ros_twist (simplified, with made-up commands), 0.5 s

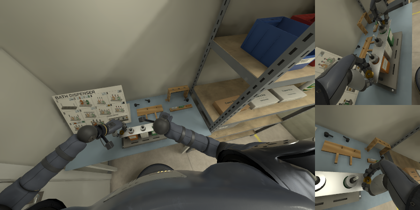R 400 -113 138, 0 0 -100, 87 -50 0, 18, tips 16 32 124, 23 61 125, 6 67 126, -9 40 58, -21 39 53. L 401 146 137, 0 0 -100, -67 74 0, 19, tips 15 -31 124, 25 -66 125, 6 -64 124, -10 -41 58, -22 -40 53. Base. Camera 123 -15 763, 56 -14 -82, -23 -97 0

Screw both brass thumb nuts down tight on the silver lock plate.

right_twist: {linear: {x: -0.001, y: -0.001, z: 0.000}, angular: {x: 0.00, y: 0.01, z: -0.02}}
right_gripper: {position: 0.003}
right_thumb: {thumb_x: -0.001, thumb_y: -0.014, thumb_z: 0.004}
right_index: {index_x: 0.000, index_y: 0.005, index_z: 0.003}
right_middle: {middle_x: 0.000, middle_y: 0.011, middle_z: 0.005}
right_ring: {ring_x: -0.002, ring_y: 0.001, ring_z: -0.001}
right_little: {little_x: -0.001, little_y: 0.002, little_z: 0.000}
left_twist: {linear: {x: -0.001, y: -0.001, z: 0.001}, angular: {x: 0.00, y: 0.00, z: 0.00}}
left_gripper: {position: 0.005}
left_thumb: {thumb_x: 0.001, thumb_y: 0.015, thumb_z: 0.006}
left_index: {index_x: 0.002, index_y: -0.012, index_z: 0.004}
left_middle: {middle_x: 0.000, middle_y: -0.007, middle_z: 0.003}
left_ring: {ring_x: 0.000, ring_y: -0.001, ring_z: 0.000}
left_little: {little_x: -0.001, little_y: -0.001, little_z: -0.001}
cmd_vel: {linear: {x: 0.000, y: 0.000}, angular: {z: 0.000}}
